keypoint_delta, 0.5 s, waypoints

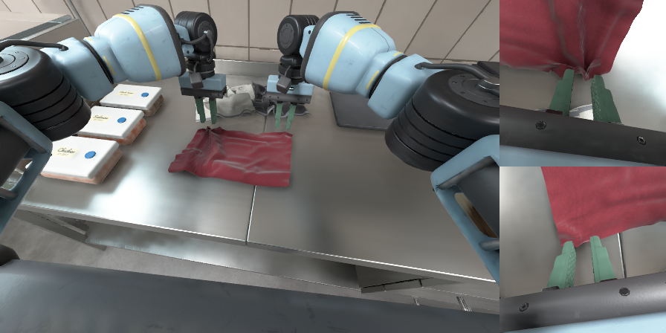R 97 343 420, -4 98 -17, -99 -1 15, 20. L -123 343 441, -2 98 -18, -99 1 16, 23. Base. Head 6 53. Camera 392, 0 79 61, 100 0 0

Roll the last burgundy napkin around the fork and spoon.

R500477497500500500500500500 L499477498504500498496500500 E499500
